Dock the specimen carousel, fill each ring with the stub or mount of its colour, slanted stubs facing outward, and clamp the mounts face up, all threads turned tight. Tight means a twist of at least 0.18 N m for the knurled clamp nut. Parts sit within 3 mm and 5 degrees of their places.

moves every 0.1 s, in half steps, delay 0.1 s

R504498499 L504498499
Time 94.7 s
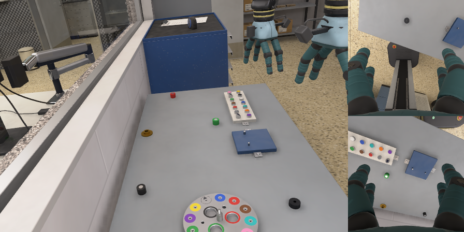C528 R560574466500600500532500405112t519434631i519566631m481566631r481434631e620496508 L568559376500600500468500595111t519566631i519434631m481434631r481566631e610516313

B502496496
B508487484
B515475469
L494502508 B521463456
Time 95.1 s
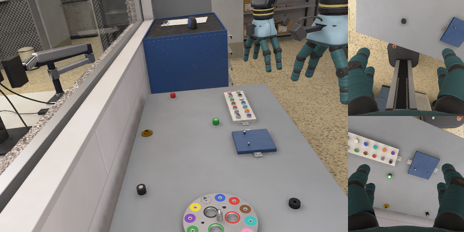C528 R560573471500600500529501404112t519434631i519566631m481566631r481434631e620496510 L566558381500600500471499596111t519566631i519434631m481434631r481566631e606516316

R493506511 B525455447
B528450441
B528449439
B526452442
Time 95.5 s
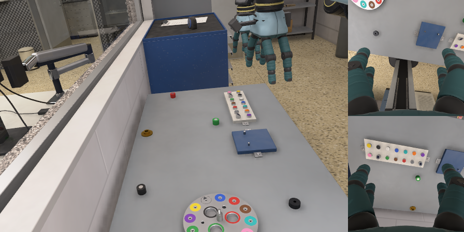C528 R555574505500600500512500401112t519434631i519566631m481566631r481434631e622496531 L545559416500600500488500599111t519566631i519434631m481434631r481566631e578516342

B522459450
B518468461
B512479475
hold
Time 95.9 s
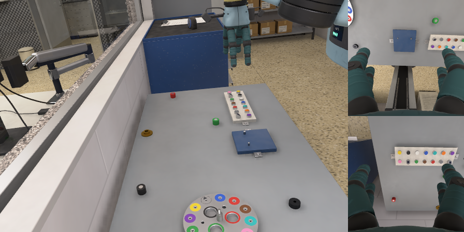C528 R558574534500600499498499400112t519434631i519566631m481566631r481434631e628496551 L536559447500600499502501600111t519566631i519434631m481434631r481566631e555516371

hold
hold
hold
L498502507
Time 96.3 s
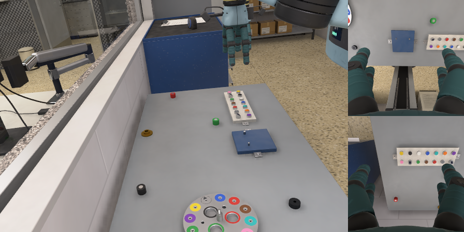C528 R559573533500600500498500400112t519434631i519566631m481566631r481434631e629496554 L536558447500600500502500600111t519566631i519434631m481434631r481566631e553516374

hold
hold
hold
hold
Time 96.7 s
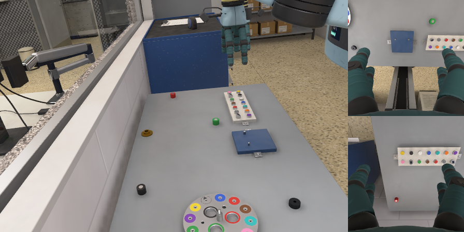C528 R558574535500600500497500400112t519434631i519566631m481566631r481434631e629496554 L535559448500600500503500600111t519566631i519434631m481434631r481566631e553516375

hold
hold
Rt500506500i500494500m500494500r500506500 L498508484t500494500i500506500m500506500r500494500
Rt500512500i500488500m500488500r500512500 L494518466t500488500i500512500m500512500r500488500
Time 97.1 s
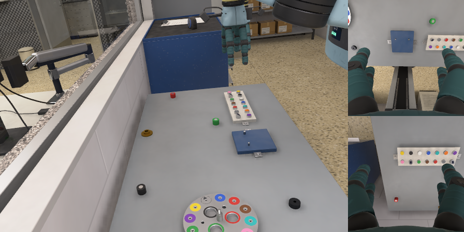C528 R558574535500600500498500400112t519434631i519566631m481566631r481434631e629496554 L535559448500600500503500600111t519566631i519434631m481434631r481566631e553516375

Rt500512500 L488532443t500488500i500512500m500512500r500488500
Rt500511500i500489500m500489500r500511500 L484544427500498500500t500489500i500511500m500511500r500489500
Rt500511500i500489500m500489500r500511500 L482552415t500489500i500511500m500511500r500489500
Rt500511500i500489500m500489500r500511500 L480556409500496500500t500489500i500511500m500511500r500489500
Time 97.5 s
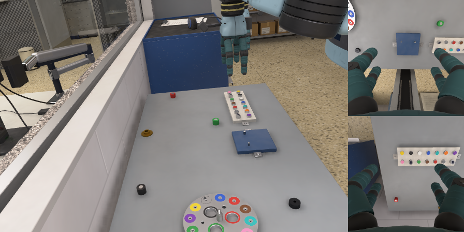C528 R558574535500600500498500400088t519448631i519553631m481553631r481447631e629496554 L533565438500600500502500600088t519552631i519447631m481447631r481553631e553519367

Rt500511500i500489500m500489500r500511500 L480556407t500489500i500511500m500511500r500489500
Rt500511500i500489500m500489500r500511500 L479558406t500489500i500511500m500511500r500489500
Rt500511500i500489500m500489500r500511500 L478558404500498500500t500489500i500511500m500511500r500489500
Rt500511500i500489500m500489500r500511500 L480560403500496500500t500488500i500511500m500511500r500489500
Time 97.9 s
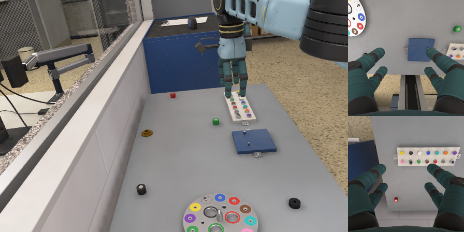C528 R558574535500600500498500400062t519462631i519540632m481540632r481460632e629496554 L529575423500600500500500600062t519538631i519459631m481459631r481541631e556524353

Rt500512500i500489500m500489500r500511500 L479560406t500488500i500512500m500512500r500488500
Rt500507500i500488500m500488500r500512500 L479560406498496501500t500493500i500512500m500512500r500488500
Rt500506499i500495499m500495499r500505499 L479560406498496501500t500494500i500505500m500505500r500495500
Rt500504499i500494499m500494499r500506499 L479558406i500506500m500506500r500494500
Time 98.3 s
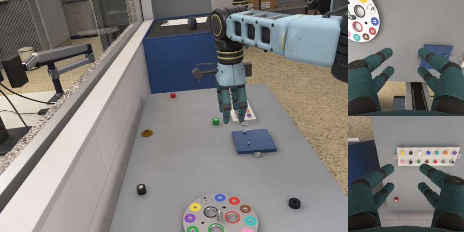C528 R558574535500600500498500400038t519474632i519528632m481528632r481472632e629496554 L525585406500600501498499600038t519526631i519472632m481472632r481528632e562530341

Rt500504499i500495499m500495499r500505499 L479560406500496500500t500495499i500506499m500506499r500494499
Rt500510497i500485496m500485496r500515496 L479560406t500490497i500515496m500515496r500485496e535518460
Rt500503500i500494499m500494499r500506499 L479562406498496501500t500499500i500502500m500502500r500498500e534514464
Rt500509498i500486496m500486496r500514496 L480562407
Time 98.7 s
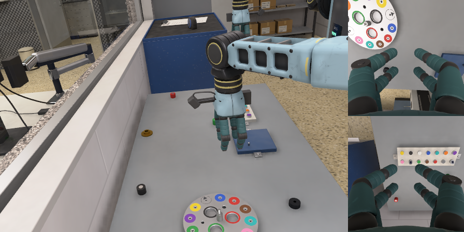C528 R558574534500600500498500400022t519481629i519519630m481519630r481481630e629496554 L521596390500600501496499600021t519519630i519481630m481481630r481519630e569534332

Rt500495502i500506502m500506502r500494502 L480562409498496501500t500505501
L480562414
L481560418
L484556425i500499500m500499500r500501500
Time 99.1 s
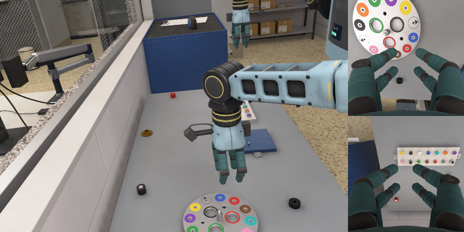C528 R558574534500600500498500400025t519479631i519520630m481520630r481480630e629496554 L517607375501600500494500600029t519523631i519478631m481478631r481522631e574537327

L487546441501498502500
L491536458
L496522476
hold
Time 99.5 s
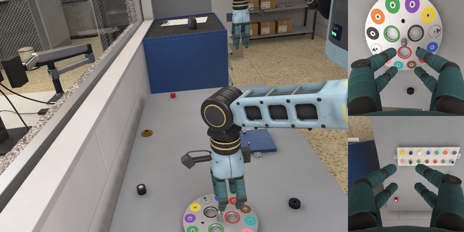C528 R558574534500600500498500400030t519477631i519523631m481523631r481477631e629496554 L515615365500600501493499600030t519523631i519477631m481477631r481523631e577540325

hold
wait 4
R504498499 L504498501
hold
hold
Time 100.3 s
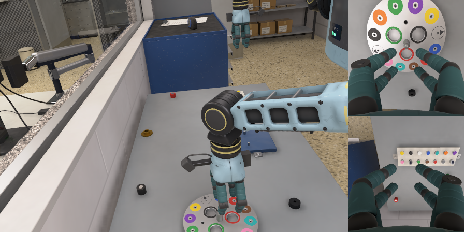C528 R558574534500600500498500400030t519477631i519523631m481523631r481477631e629496554 L515616364500600500493500600030t519523631i519477631m481477631r481523631e577540325

hold
hold
L500520500
L500540500
L500554500
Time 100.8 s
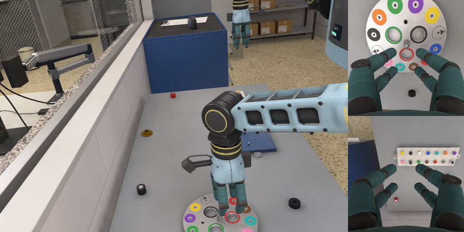C528 R558574534500600500498500400030t519477631i519523631m481523631r481477631e629496554 L515618364500600500493500600030t519523631i519477631m481477631r481523631e577541325

L500552500
L502536499
hold
hold
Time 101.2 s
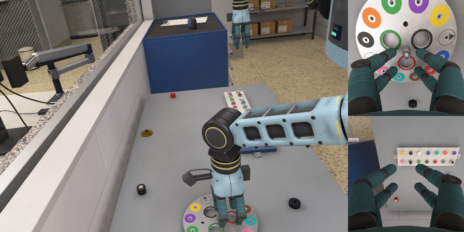C528 R558574534500600500498500400030t519477631i519523631m481523631r481477631e629496554 L514626364500600500493500600030t519523631i519477631m481477631r481523631e576544326

hold
hold
Lt500496501i500506500m500506500r500494500
L501498502
Lt500495500
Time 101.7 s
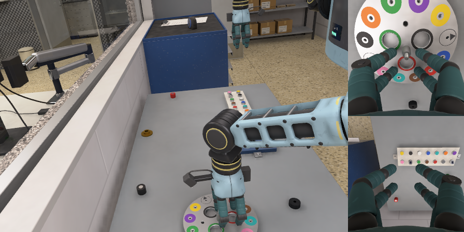C528 R558574534500600500498500400030t519477631i519523631m481523631r481477631e629496554 L515626364500600500493500600026t519521631i519479631m481479631r481521631e576544326

Lt500494500i500506500m500506500r500494500
Lt500494500i500506500m500506500r500494500
L502500499t500494500i500506500m500506500r500494500
Lt500494500i500506500m500506500r500494500
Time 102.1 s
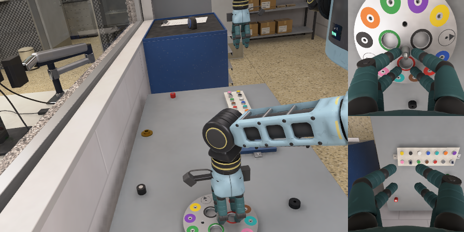C528 R558574534500600500498500400030t519477631i519523631m481523631r481477631e629496554 L514626365500600500493500600013t519515632i519485632m481486631r481514631e576544326

Lt500494500i500501500m500506500r500494500
Lt500499499i500500499m500506499r500494499
Lm500506500r500494500
Lt500491496i500513495m500509496r500491496
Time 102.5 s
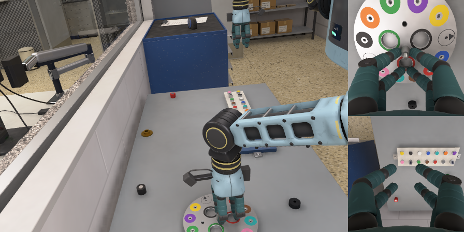C528 R558574534500600500498500400030t519477631i519523631m481523631r481477631e629496554 L514626365500600500493500600011t519513632i519485632m481492631r481508631e576544326

Lt500479491i500530485m500524486r500476486
Lt500470483i500542472m500536471r500464471
Lt500469480i500543467m500537467r500463467
L502492499i500543467m500537468r500463468
L502480499
L507470513500498500500t500470481r500464469
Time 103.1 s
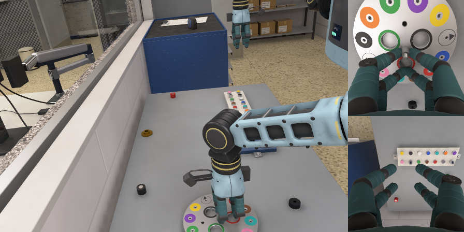C528 R558574534500600500498500400030t519477631i519523631m481523631r481477631e629496554 L515626365500600500493500600006t519510631i519488631m481495630r481505630e576544326

R504498501 L520462538500492500500
L532464567498484501500
L546462592498476501500e483488512
L551466607500470500500e474492522
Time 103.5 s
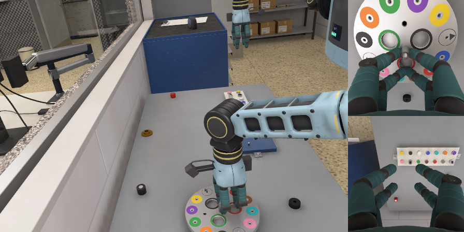C528 R558573534500600500498500400030t519477631i519523631m481523631r481477631e629496554 L517621370501600500489500599006t519510631i519487631m481495630r481505630e576543326

L556472614500464500500e470498528
L556478616501462502500e465502534
L556482616501458502500e459506545
L554482616501456502500e455506552
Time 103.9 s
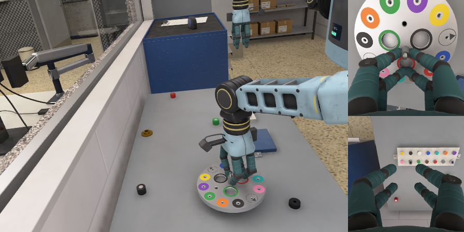C528 R558574534500600500498500400030t519477631i519523631m481523631r481477631e629496554 L526617389500600499470501595006t519510631i519487631m481495630r481505630e571542330

L554484616502456499500e453508559
L554484616502456499500e452510568
L554486616500456500500e453514576
L554488615500456500500e455514582
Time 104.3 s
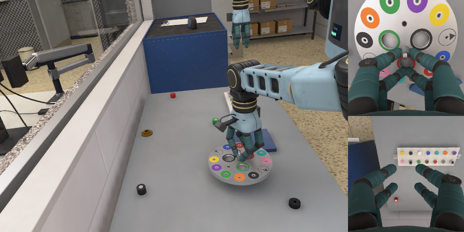C528 R558574534500600500498500400030t519477631i519523631m481523631r481477631e629496554 L535615409500600500446500584006t519510631i519487631m481495630r481505630e563544340

L554490615501458502500e459512587
L554490615501462502500
L553492613501466502500
L550498603502470499500
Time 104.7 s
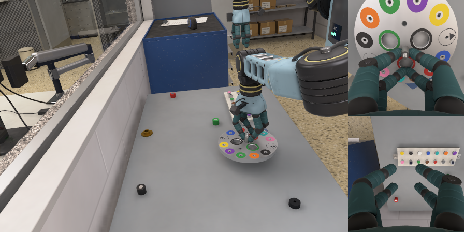C528 R558574534500600500498500400030t519477631i519523631m481523631r481477631e629496554 L543614429500600499427501569006t519510631i519487631m481495630r481505630e555546355

L543504584502476499500
L532510559501484502500
L517512530501492502500
L508512510
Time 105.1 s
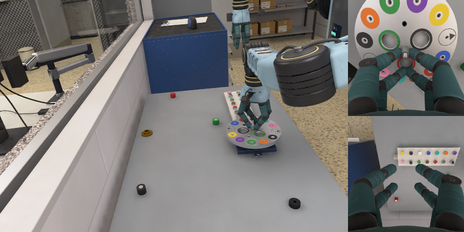C528 R558574535500600500498500400030t519477631i519523631m481523631r481477631e629496554 L551615445501600500418501557006t518510631i519487631m481495630r481505630e552549370

hold
hold
hold
hold
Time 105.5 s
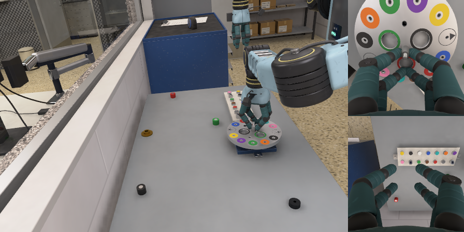C528 R558574534500600500498500400030t519477631i519523631m481523631r481477631e629496554 L551617447500600500417500556006t518510631i519487631m481495630r481505630e552551371

hold
hold
L501494496
hold
hold
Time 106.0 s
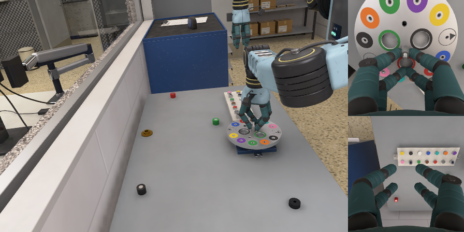C528 R558574535500600500498500400030t519477631i519523631m481523631r481477631e629496554 L551617447500600500417500556006t518510631i519487631m481495630r481505630e552551371

hold
L502496499498500501500
L502498499496502499500
L502504499t500471482i500543466
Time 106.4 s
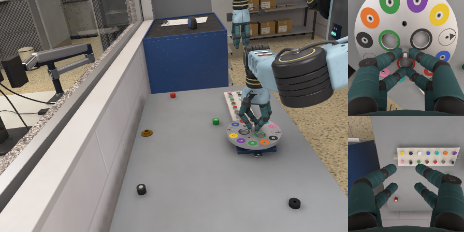C528 R558574535500600500498500400030t519477631i519523631m481523631r481477631e629496554 L551617447500600500417500556006t518510631i519487631m481495630r481505630e552551371

L502506499496502499500
L502508499
L502508499
L502510499
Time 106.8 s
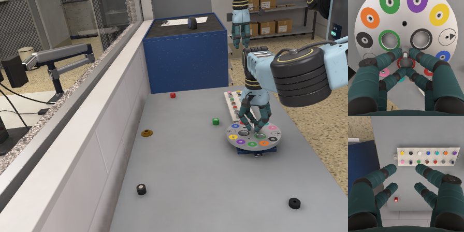C528 R558574535500600500498500400030t519477631i519523631m481523631r481477631e629496554 L551619447501600498417502556006t518510631i519487631m481495630r481505630e552551372

L502510499
L501510497
L503508497
hold
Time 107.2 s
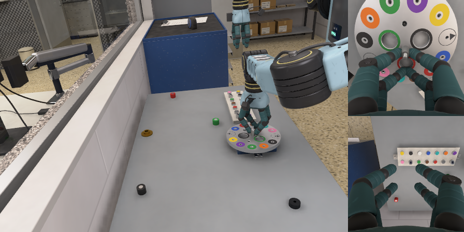C528 R558574535500600500498500400030t519477631i519523631m481523631r481477631e629496554 L551622447501600498418502557006t518510631i519487631m481495630r481505630e552552373

hold
L502498499t500472483i500542468m500535471r500465471
L502502499t500486493i500523488m500519488r500481488
Lt500501500i500499500m500499500r500501500
Lt500503500i500498500m500498500r500502500
Lt500504500i500496500m500496500r500504500
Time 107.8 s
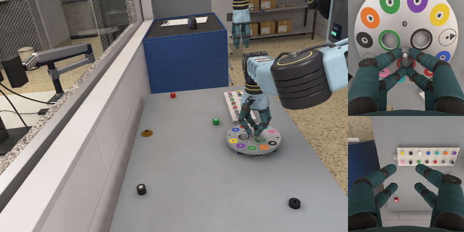C528 R558574534500600500498500400030t519477631i519523631m481523631r481477631e629496554 L551623447501600498418502557008t518511631i519487631m481495630r481506630e553553373

Lt500511500i500489499m500486500r500513500
Lt500512500i500487499m500485500r500514500
Lt500508500i500493500m500487501r500513501
Lt500502500i500499500
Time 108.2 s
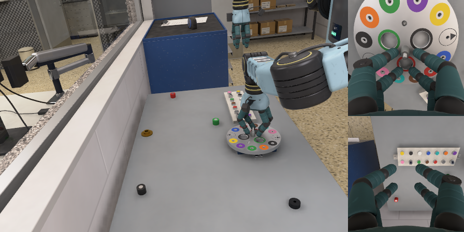C528 R558574535500600500498500400030t519477631i519523631m481523631r481477631e629496554 L551623447501600497418502557026t518521631i519478631m481484630r481515630e553553373

hold
hold
L501486497r500502500
L501468497503500503500
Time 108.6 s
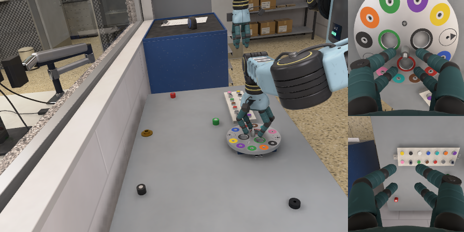C528 R558574535500600500498500400030t519477631i519523631m481523631r481477631e629496554 L551623447501600497418502557030t518523631i519477631m481478631r481522631e553553373

L493454487r500501500
L480450473
L459448451
L440448434
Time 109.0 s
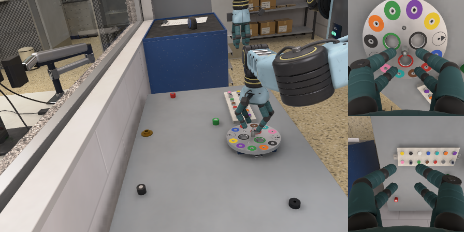C528 R558574535500600500498500400030t519477631i519523631m481523631r481477631e629496554 L549615444499600499418500557030t518523631i519477631m481478631r481523631e552550370

L429448419
L422450413
L420452412
L420456412
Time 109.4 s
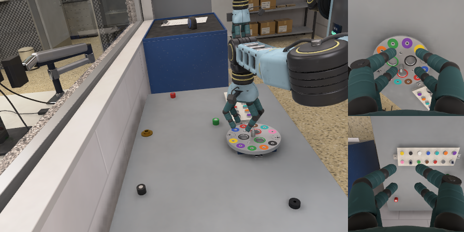C528 R558574534500600500498500400030t519477631i519523631m481523631r481477631e629496554 L536607431500600499418500557030t518523631i519477631m481478631r481523631e554544359

L419458410
L418460408
L419464410
L423470415
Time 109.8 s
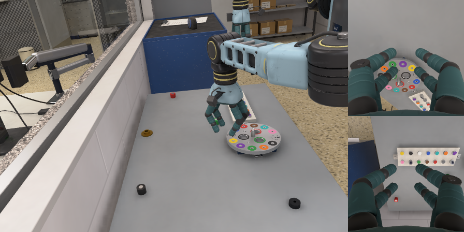C528 R558574535500600500498500400030t519477631i519523631m481523631r481477631e629496554 L522600416500600499418500557030t518523631i519477631m481478631r481523631e557540349

L436480427
L453492445
L473500465
L487502481
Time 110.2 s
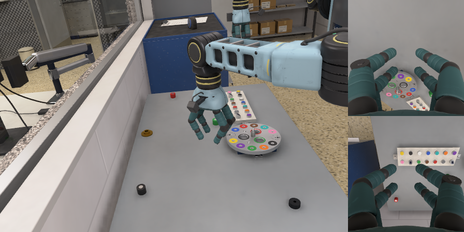C528 R558574534500600500498500400030t519477631i519523631m481523631r481477631e629496554 L511597404500600499418501557030t518523631i519477631m481478631r481523631e559538345

hold
hold
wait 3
L503498501
hold
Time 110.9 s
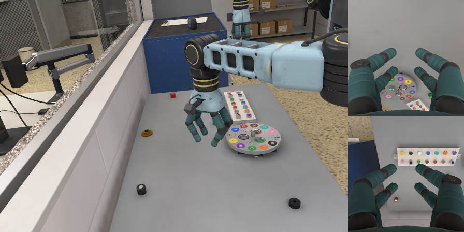C528 R558574534500600500498500400030t519477631i519523631m481523631r481477631e629496554 L510597402500600499418500557030t518523631i519477631m481478631r481523631e559538344

hold
L502500499
hold
hold
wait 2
